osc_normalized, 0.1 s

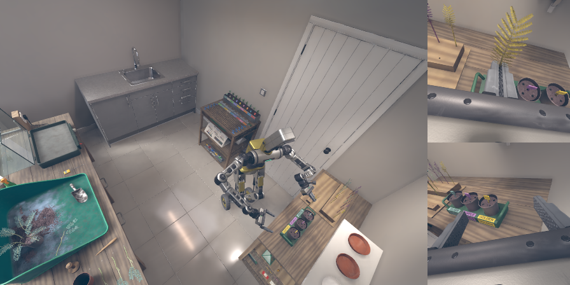R 568 -209 187, 61 75 -26, 77 -63 0, 110. L 516 217 209, 84 33 -44, 36 -93 0, 3. Base. Camera 805 -892 1475, -62 30 -73, 33 94 11

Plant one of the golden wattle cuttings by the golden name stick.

[0.000, 0.000, 0.000, 0.000, 0.000, 0.000, -1.00, 0.049, -0.143, 0.002, 0.000, 0.000, 0.000, 0.88, 0.000, 0.000, 0.000]
